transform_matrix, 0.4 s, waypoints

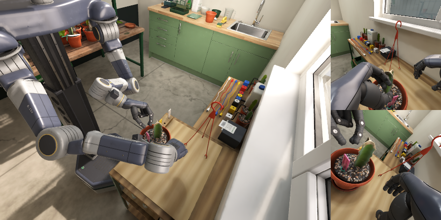R 629 -59 183, 1 0 -100, 5 100 0, 48, tips 15 15 124, 21 78 125, 4 79 125, -12 79 122, -28 81 110. L 474 -2 226, 62 -25 -74, -43 -90 -6, 12, tips 15 -33 124, 24 -61 125, 7 -61 125, -10 -41 66, -21 -39 59. Base. Camera 717 -338 769, -29 62 -73, 86 51 9
right matrix: -0.999 0.053 0.008 0.629 0.053 0.999 0.001 -0.059 -0.008 0.002 -1.000 0.183; gripper: 0.048; thumb: 0.015 0.015 0.124; index: 0.021 0.078 0.125; middle: 0.004 0.079 0.125; ring: -0.012 0.079 0.122; little: -0.028 0.081 0.110
left matrix: 0.652 -0.434 0.622 0.474 -0.360 -0.899 -0.250 -0.002 0.667 -0.061 -0.742 0.226; gripper: 0.012; thumb: 0.015 -0.033 0.124; index: 0.024 -0.061 0.125; middle: 0.007 -0.061 0.125; ring: -0.010 -0.041 0.066; little: -0.021 -0.039 0.059
base: 0.000 0.000 0.000

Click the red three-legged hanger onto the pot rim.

right matrix: -0.999 0.053 0.008 0.629 0.053 0.999 0.001 -0.059 -0.008 0.001 -1.000 0.183; index: 0.021 0.079 0.125
left matrix: 0.665 -0.411 0.623 0.467 -0.346 -0.910 -0.229 0.024 0.661 -0.063 -0.747 0.263; gripper: 0.042; thumb: 0.015 -0.018 0.124; index: 0.024 -0.077 0.125; middle: 0.007 -0.077 0.125; ring: -0.010 -0.041 0.065
